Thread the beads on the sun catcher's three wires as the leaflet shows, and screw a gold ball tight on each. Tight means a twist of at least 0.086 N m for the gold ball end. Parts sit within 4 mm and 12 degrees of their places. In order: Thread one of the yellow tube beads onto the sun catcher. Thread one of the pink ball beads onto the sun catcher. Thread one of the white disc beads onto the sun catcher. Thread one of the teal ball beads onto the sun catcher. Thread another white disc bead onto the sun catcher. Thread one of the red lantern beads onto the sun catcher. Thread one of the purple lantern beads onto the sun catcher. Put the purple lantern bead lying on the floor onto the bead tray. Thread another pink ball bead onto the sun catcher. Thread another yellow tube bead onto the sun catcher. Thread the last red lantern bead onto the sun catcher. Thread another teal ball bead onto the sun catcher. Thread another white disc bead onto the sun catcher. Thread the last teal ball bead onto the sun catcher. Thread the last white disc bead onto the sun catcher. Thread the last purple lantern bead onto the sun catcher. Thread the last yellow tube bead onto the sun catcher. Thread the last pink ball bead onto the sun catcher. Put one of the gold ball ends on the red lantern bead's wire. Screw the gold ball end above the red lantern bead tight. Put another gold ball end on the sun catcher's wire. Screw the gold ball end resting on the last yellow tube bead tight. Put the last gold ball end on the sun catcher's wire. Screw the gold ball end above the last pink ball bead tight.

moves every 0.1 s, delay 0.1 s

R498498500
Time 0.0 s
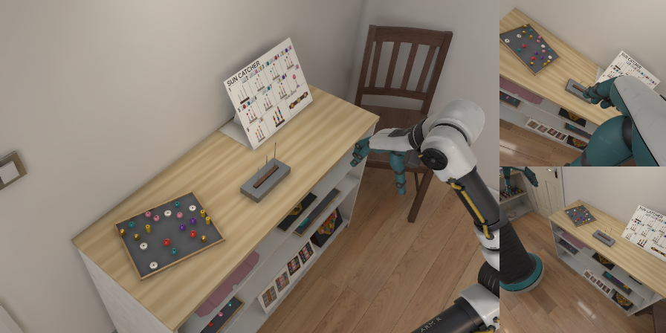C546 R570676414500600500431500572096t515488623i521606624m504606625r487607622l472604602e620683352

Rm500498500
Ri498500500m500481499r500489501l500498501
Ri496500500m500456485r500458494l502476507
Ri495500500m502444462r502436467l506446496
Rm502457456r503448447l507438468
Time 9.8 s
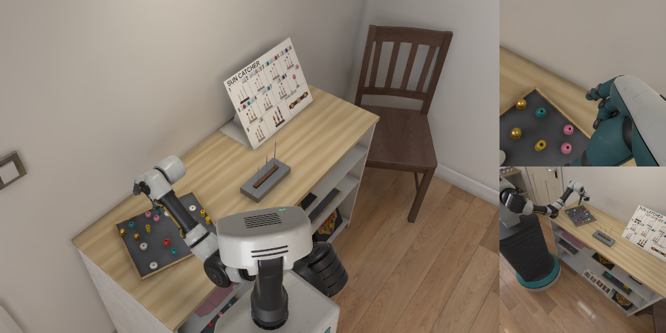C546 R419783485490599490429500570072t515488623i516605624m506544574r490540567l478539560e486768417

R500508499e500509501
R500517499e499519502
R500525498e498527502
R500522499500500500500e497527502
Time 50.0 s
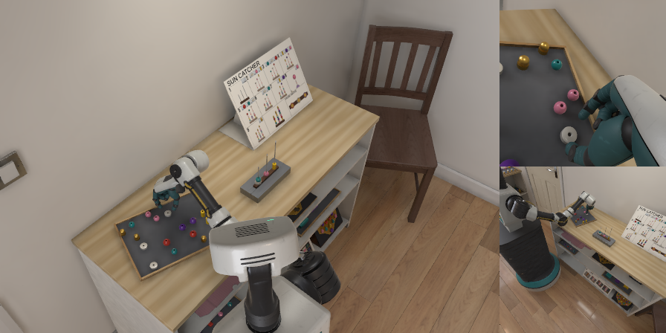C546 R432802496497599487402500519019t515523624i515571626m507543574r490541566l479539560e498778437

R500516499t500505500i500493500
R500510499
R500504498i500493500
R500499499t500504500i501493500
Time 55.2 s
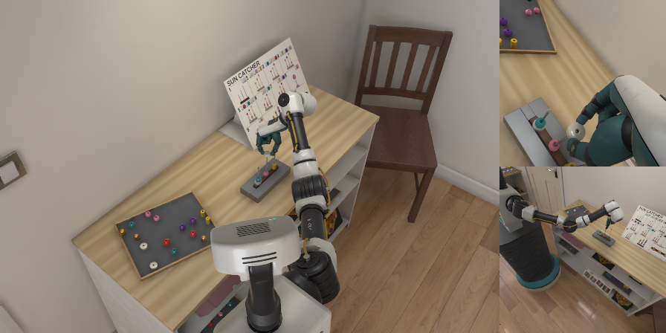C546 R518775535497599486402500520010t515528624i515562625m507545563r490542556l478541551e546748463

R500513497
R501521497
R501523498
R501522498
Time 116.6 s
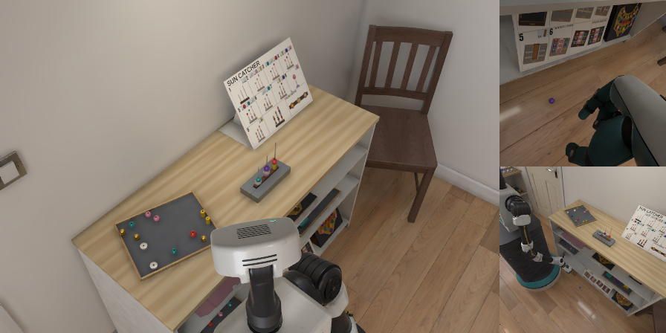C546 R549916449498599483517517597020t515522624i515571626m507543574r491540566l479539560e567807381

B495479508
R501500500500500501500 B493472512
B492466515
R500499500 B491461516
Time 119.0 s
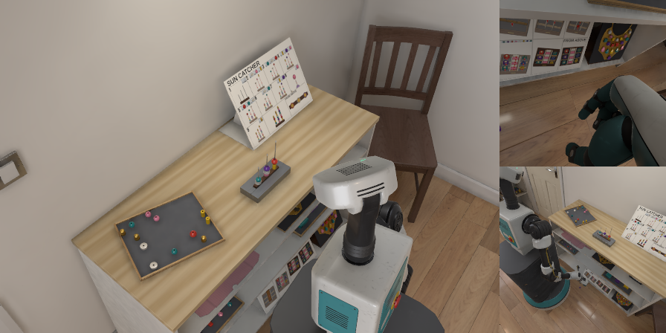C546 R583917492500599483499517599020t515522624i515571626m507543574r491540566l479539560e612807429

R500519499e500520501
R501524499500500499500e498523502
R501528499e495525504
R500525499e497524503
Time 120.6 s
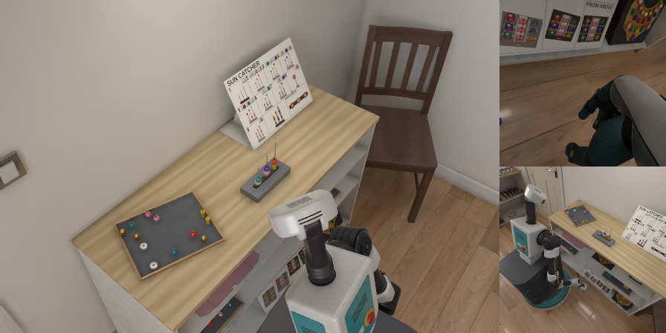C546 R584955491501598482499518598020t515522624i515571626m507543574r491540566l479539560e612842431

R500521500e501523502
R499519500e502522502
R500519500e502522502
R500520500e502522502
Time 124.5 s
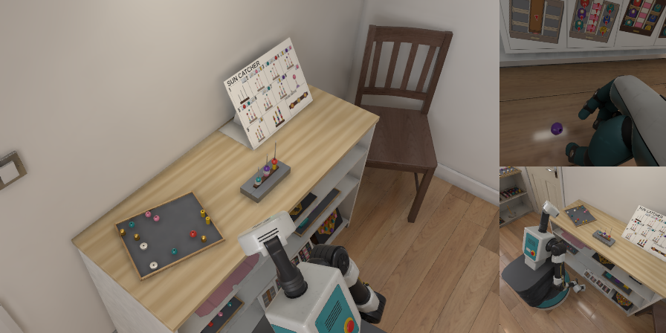C546 R567986487473592471469520593020t515522624i515571626m507543574r491540566l479539560e608871438

R489502506508501504500
R492502507508502503500
R492502507509503502500e493504505
R494503507509503500500e494504506
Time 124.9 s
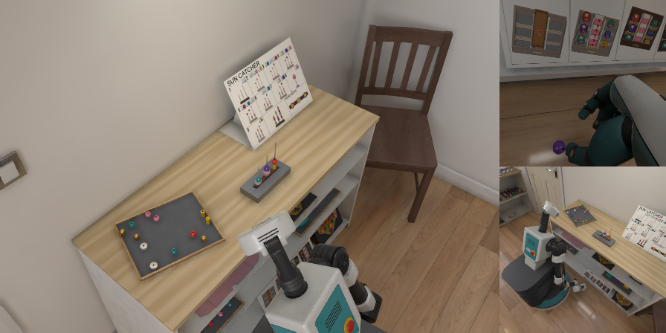C546 R563988489468593481469509595020t515522624i515571626m507543574r491540566l479539560e605873439

R495504507508504498500e493504506
R496504506507505497500e492504505
R498504506507505496500
R499505504506505494500
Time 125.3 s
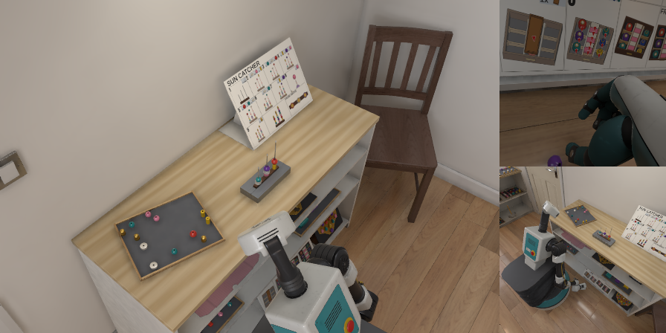C546 R561990493468595495475497597020t515522624i515571626m507543574r491540566l479539560e602874441

R499505503504505493500
R500505502503505492500
R501505501502505492500
R501506498500505492500
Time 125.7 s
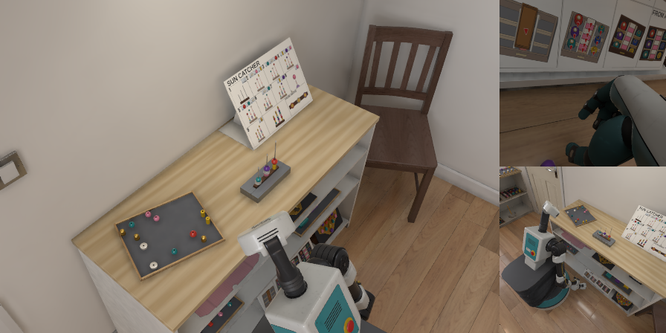C546 R561993495477597503481492598020t515522624i515571626m507543574r491540566l479539560e600875443

R502506496499505491500
R500505496498504491500
R499505495497503492500
R500504494496503492500
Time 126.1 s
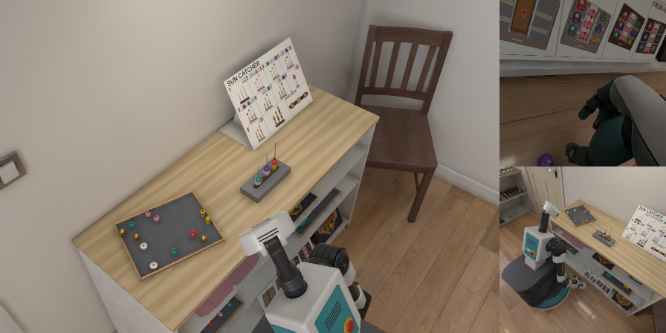C546 R562996494489599503487495599020t515522624i515571626m507543574r491540566l479539560e597876444

R500504492495503492500
R499503492494502493500
R498503492494501494500
R498502492495501495500
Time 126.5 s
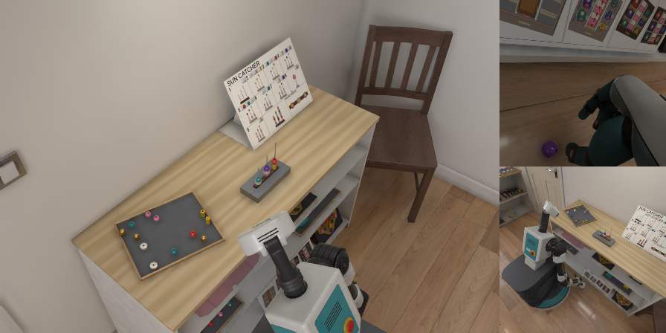C546 R562998491499600497491503600020t515522624i515571626m507543574r491540566l479539560e595877445

R498502492495501496500
R498501493495500496500
R498500494495500497500
R497499495496500498500
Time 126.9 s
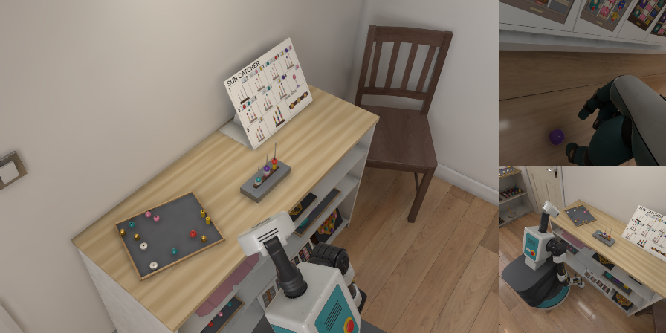C546 R561999487505599489493511599020t515522624i515571626m507543574r491540566l479539560e593878446

R498500495497500498500
R498499497498500499500
R499499497
R500498499499500500500
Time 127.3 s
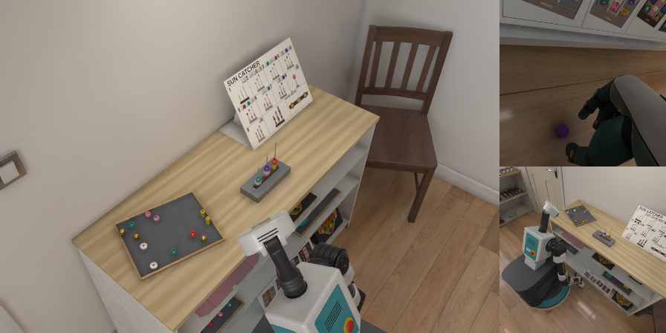C546 R560999486508599485493515599020t515522624i515571626m507543574r491540566l479539560e593878446

hold
hold
hold
R500505500
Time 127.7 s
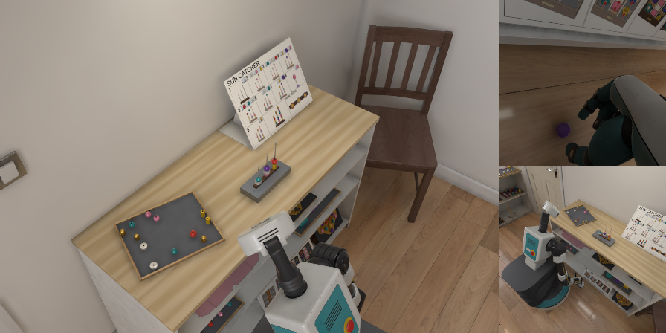C546 R560999485508598484493517598020t515522624i515571626m507543574r491540566l479539560e593878447

R500512500
R499516500
R500514500
R500512500
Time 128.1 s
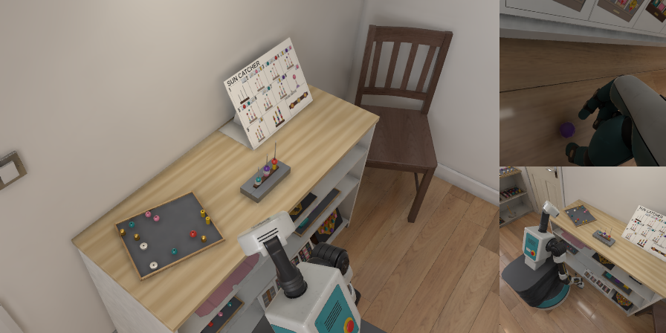C546 R560999485508598484493517598020t515522624i515571626m507543574r491540566l479539560e588879448

R500509499
R499507500
R500505500
R500503500
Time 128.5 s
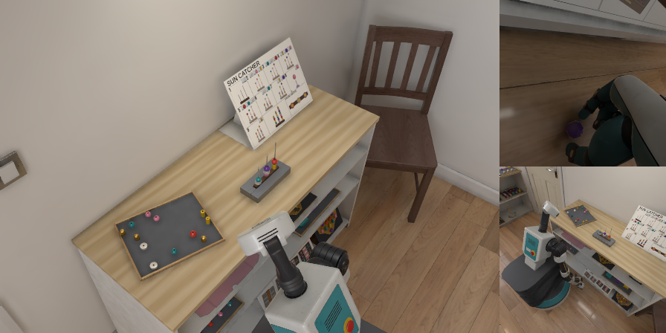C546 R560999485508598484493517598020t515522624i515571626m507543574r491540566l479539560e580881451

hold
hold
R500499499
Rt501505500i500495500
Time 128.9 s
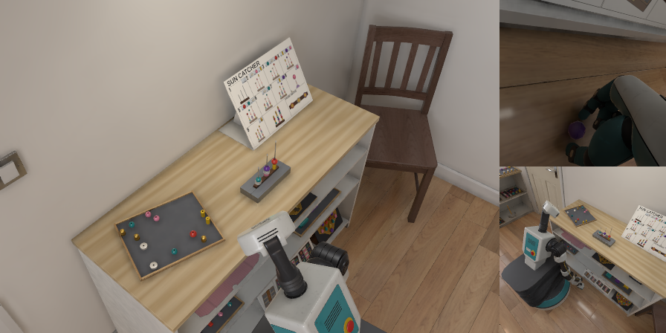C546 R560999485508598484493517598020t515522624i515571625m507543574r491540566l479539560e577881452

hold
Rt500504500i500494500
Rt500504500i500493499
Ri500494499
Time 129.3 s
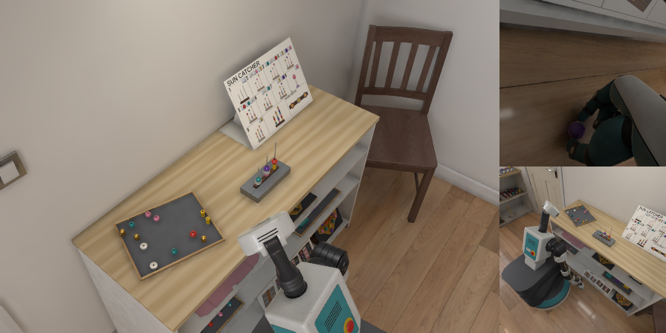C546 R560999485508598484493516598014t515527624i515568626m507543574r491540566l479539560e577881452

Rt500503500i501494500
Rt500501500i500498500
Rt500506498i501494498m500500498r499500499l500501498
Rt501508497i501492497m500500497r500500497l500500497
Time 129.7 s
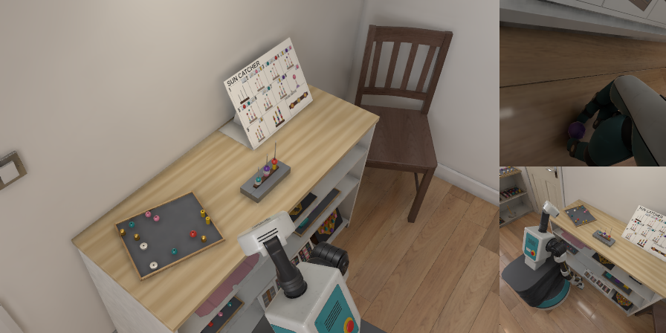C546 R560999485508598484493517598011t515528625i515564626m507543574r491540566l479539560e577881452

Rt501508498i501493498l501500497
Rt501509498i501492498m500500497r500500497l501500497
Rm500500497r500500497
Ri501491498m500500497l500500498
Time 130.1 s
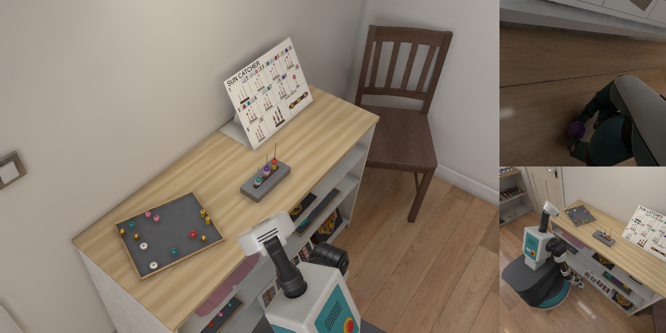C546 R560999485508598484493517598010t515529624i515563625m507544571r491540563l479539557e577881452

Rm500500497r500500497l500500498
hold
Rm500500497r500501497l500501498
hold
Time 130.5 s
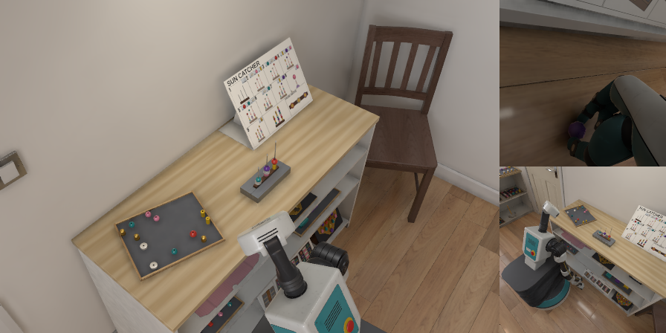C546 R560999485508598484493517598009t515529624i515563625m507544568r491540560l479539554e577881452

Rm500500497l500501498
R501498500m500500497r499501499
hold
hold
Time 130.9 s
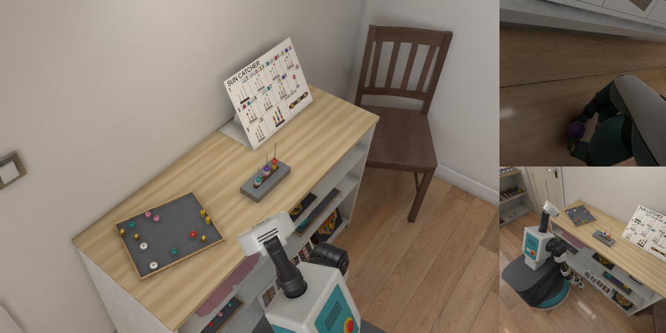C546 R560999485508598484493517598010t515529624i515563625m507544564r490541557l479541552e577881452

Rm499501499r500501499l500501499
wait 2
R500496500
R500494500
R501490501
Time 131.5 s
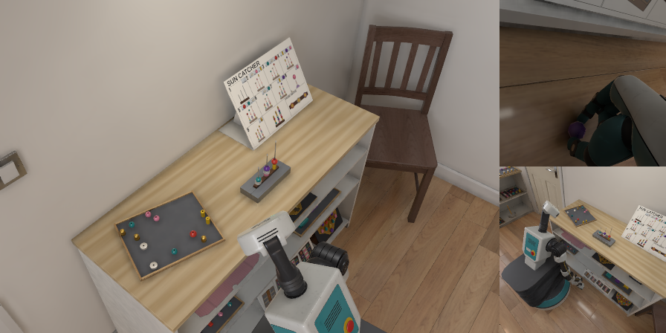C546 R560999485508598484493517598010t515529624i515563626m506545563r490542556l478542551e577881452

R501487500
R502482500502500499500
R503478500503499499500
R509472501504498499500
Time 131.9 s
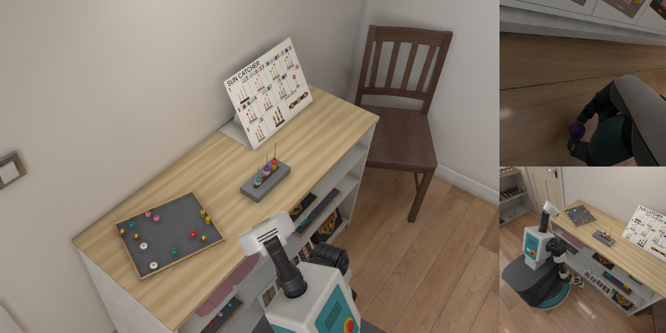C546 R561999485509599485493515599010t515529624i515563625m506545563r490542556l478542551e585880449

R516467502505498499500
R525467504505498499500
R531471505505498499500
R536477507505498498500
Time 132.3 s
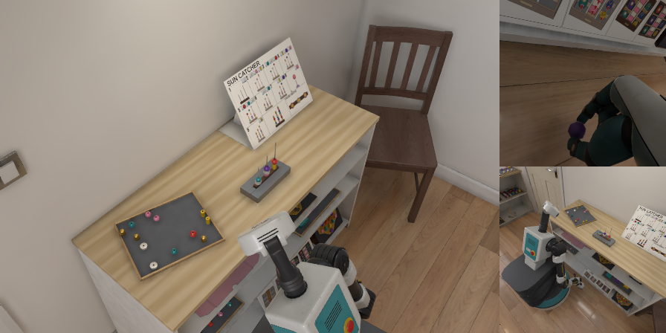C546 R568992487511599492490510599010t515529624i515563626m506545563r490542556l478542551e601875444

R538482507505498499500
R539486507504499499500
R540489507503499499500
R533492506503499499500
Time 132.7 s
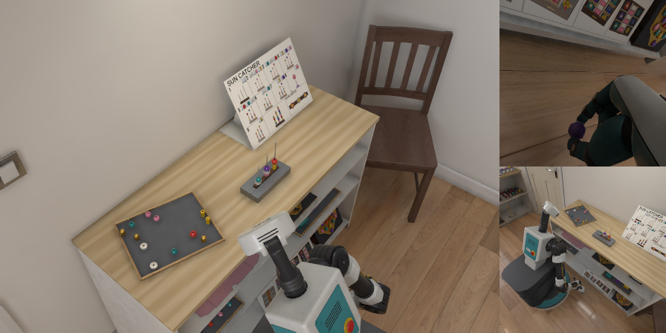C546 R583986489513599497488504599010t515529624i515563625m506545563r490542556l478542551e613867444

R525494504
R513496502
R506498501501500500500
hold
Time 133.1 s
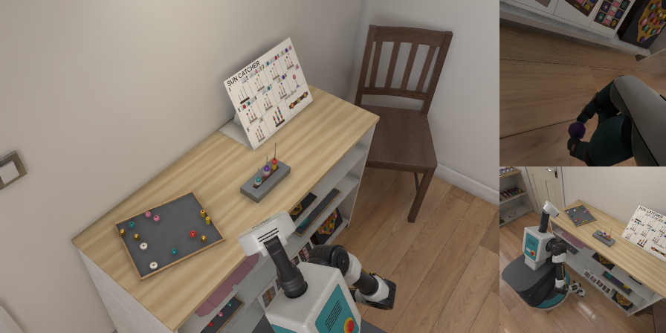C546 R592984491513599500487502599010t515529624i515563625m506545563r490542556l478542551e618863445

hold
hold
R499497500
R498493501e499496500
R497488502e499491500
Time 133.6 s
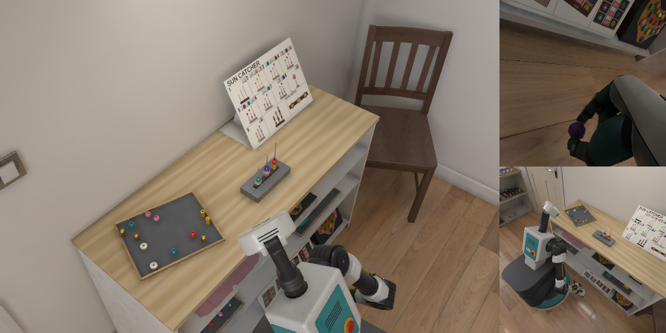C546 R592984491514599500487502599010t515529624i515563625m506545563r490542556l478542551e618863445

R497482502e498486499
R499478500501500501500e498482498
R499473500e500477497
R500470500e502475498
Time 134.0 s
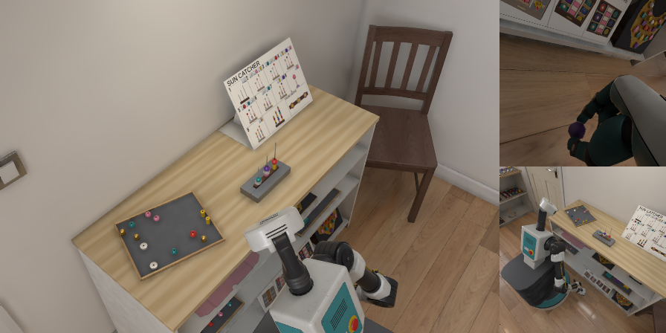C546 R591977492512599501487500599010t515529624i515563625m506545563r490542556l478542551e618858445

R499472500e501476499
R500474500e500477499
R500477499e498479498
R501477500e499479498
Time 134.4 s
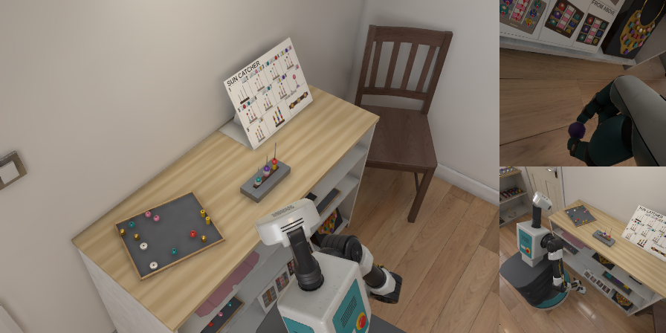C546 R590966492512599501487500599010t515529624i515563625m506545563r490542556l478542551e618848444

R500477500e498479499
R500476500e499478499
R500477499e498479498
R501478499e498479498
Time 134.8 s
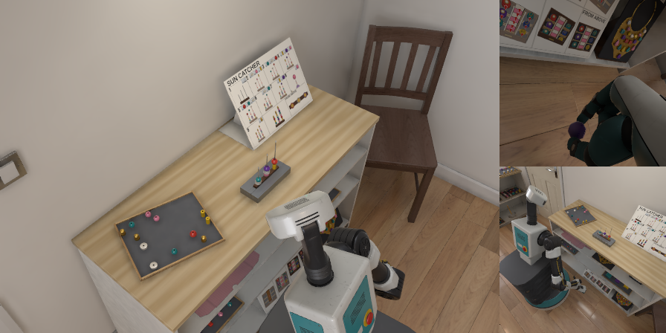C546 R590957493512599501487500599010t515529624i515563625m506545563r490542556l478542551e618839443

R500479499e497480499
R500477499e499479499
R500477499e498479499
R502477499e498478499
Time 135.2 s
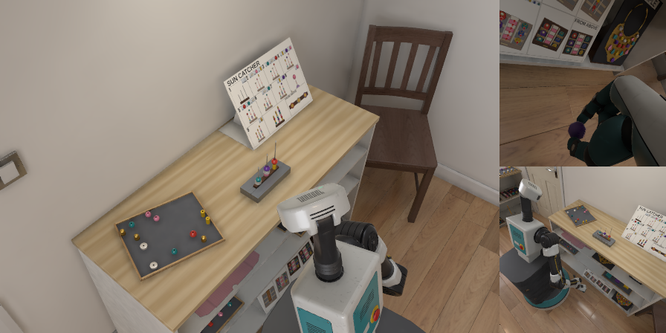C546 R590949492512599501487500599010t515529624i515563626m506545563r490542556l478542551e618831442

R501477499e498478499
R501476499e499478500
R500477499e498479500
R501477499e498478500
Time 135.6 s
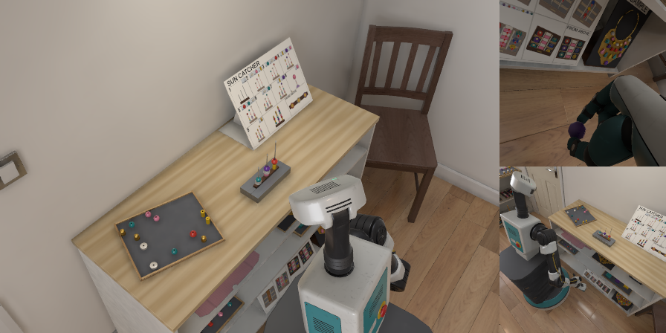C546 R591940492512599501487500599010t515529624i515563625m506545563r490542556l478542551e617822441

R501476499499500499500e499477500
R501476499e500477500
R501478499e499479500
R502479499e498480499
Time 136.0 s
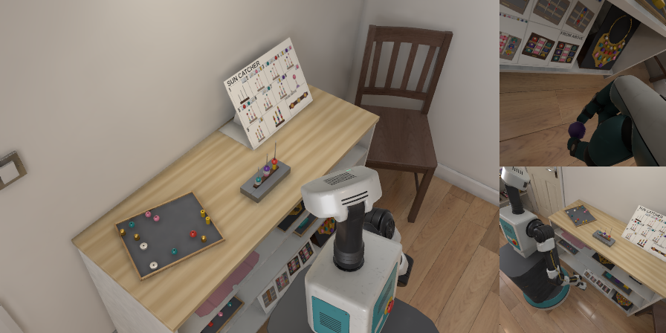C546 R591931492513599500487501599010t515529624i515563625m506545563r490542556l478542551e617813441

R501481499e495481500
R501486499e492484500
R501491498500500499500e494490500
Re497496500
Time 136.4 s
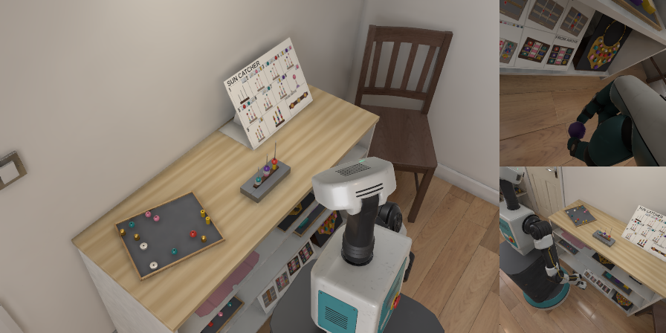C546 R592925491513599500487501599010t515529624i515563626m506545563r490542556l478542551e616805440

hold
hold
hold
hold
B501504499
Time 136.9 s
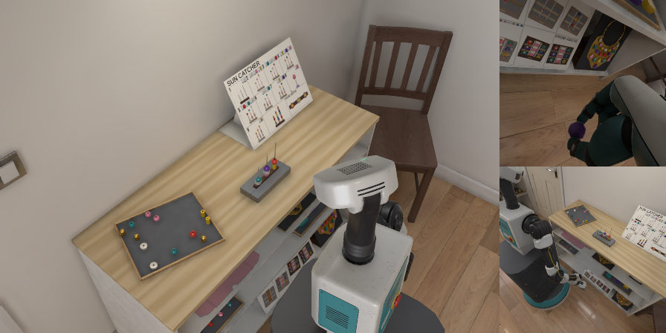C546 R592925491514599500487502599010t515529624i515563625m506545563r490542556l478542551e615804440

B503513495
B507526489
B510538484
B513549480
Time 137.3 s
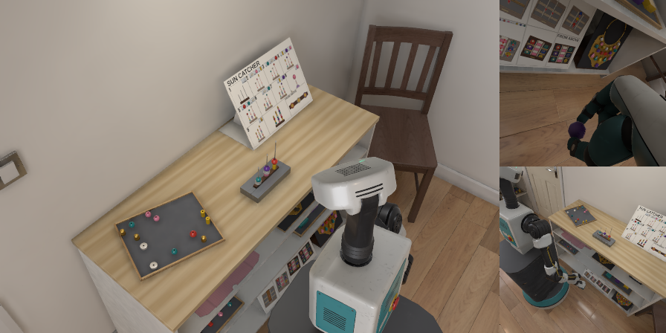C546 R590925488514599500489502599010t515529624i515563626m506545563r490542556l478542551e612804436

B515557477
B517563475
B518564474
B518564474
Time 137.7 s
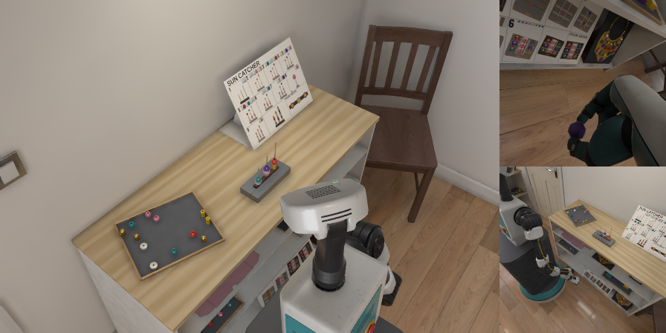C546 R579924470514599499495501600010t515529624i515563626m506545563r490542556l478542551e598804418

B516561475
B514555478
B513547481
B510537485
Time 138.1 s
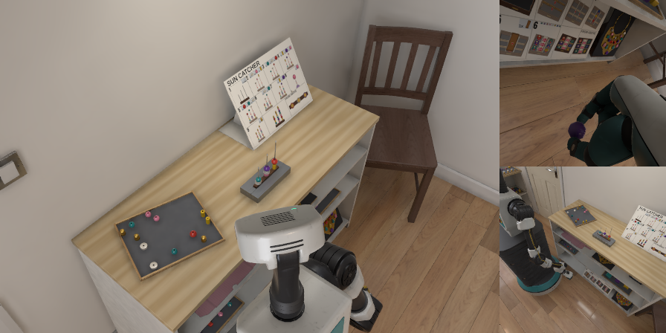C546 R565924453514599498502502600010t515529624i515563625m506545563r490542556l478542551e580804399

B506525490
B503512495
hold
hold
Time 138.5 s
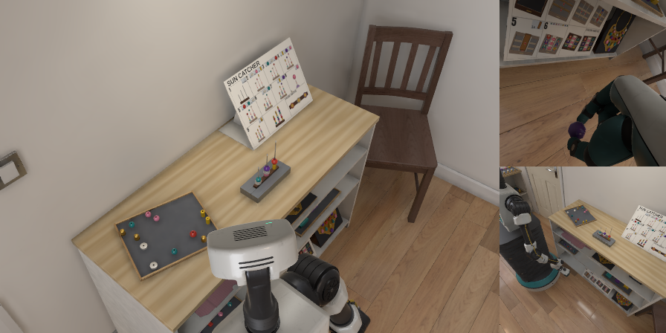C546 R558924445514599498505501600010t515529624i515563626m506545563r490542556l478542551e571804391

hold
hold
hold
hold
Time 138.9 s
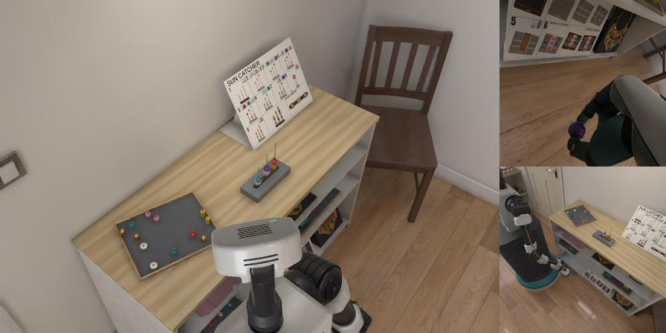C546 R559925445514599498505502600010t515529624i515563626m506545563r490542556l478542551e572804391

hold
R507497509501496501500
R514494519501492502500
R524488529502488504500
